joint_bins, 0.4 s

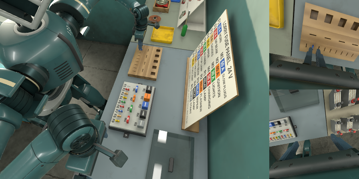R joints 107 73 -77 120 -71 112 -129, 342 -317 251, 1 0 -100, 0 -100 0, 110. L joints 71 86 -77 125 -94 86 -142, 336 364 63, 0 0 -100, -2 -100 0, 14. Torso joints 369. Base. Camera 472 -401 726, -13 55 -82, 98 21 -2

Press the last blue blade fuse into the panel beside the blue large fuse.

128 128 128 128 128 128 128 255 125 130 126 126 125 123 125 32 128 128 128 128
